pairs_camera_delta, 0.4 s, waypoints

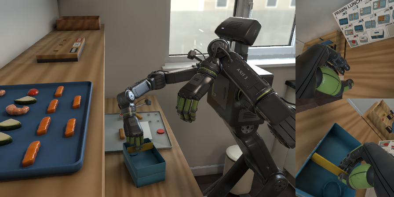R -47 215 1105, 0 93 37, 36 35 -86, 0, tips 15 41 124, 24 54 125, 6 54 125, -10 42 56, -22 42 51. L 131 53 802, 1 92 40, 82 -24 53, 18, tips 15 -30 125, 21 -63 125, 5 -63 125, -12 -63 122, -27 -66 109. Base. Camera 740, 0 -92 -40

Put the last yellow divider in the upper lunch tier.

R: position x=+0 y=+11 z=+5 thumb thumb_x=+1 thumb_y=+10 thumb_z=-3 index index_x=-2 index_y=-6 index_z=-2 middle middle_x=+0 middle_y=-6 middle_z=-3 ring ring_x=+0 ring_y=+0 ring_z=+0 little little_x=+0 little_y=+0 little_z=+0 | L: position x=+0 y=+0 z=+0 thumb thumb_x=+0 thumb_y=+0 thumb_z=+0 index index_x=+0 index_y=+0 index_z=+0 ring ring_x=+0 ring_y=+0 ring_z=+0 little little_x=+0 little_y=+0 little_z=+0 | base forward=+0 left=+0 turn_left=+0.0
